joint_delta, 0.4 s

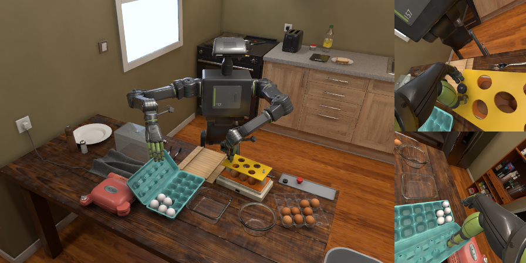R joints 79 69 -62 98 -98 71 -169, 523 -351 1056, 0 1 -100, 95 30 0, 96, tips 15 -12 123, 21 106 124, 4 106 125, -13 107 122, -28 104 102. L joints 100 9 -117 81 -38 81 62, 372 9 920, -2 -1 -100, 99 12 -2, 38, tips 14 -19 124, 24 -71 125, 7 -71 125, -10 -41 62, -21 -39 58. Torso joints 421. Base. Camera 1745 -165 1910, -86 0 -52, -1 100 1

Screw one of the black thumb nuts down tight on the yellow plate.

R500500500500500500500500 L506501504501504506503499t500498500i500500500m500499500r500501503l500500501 B500500500
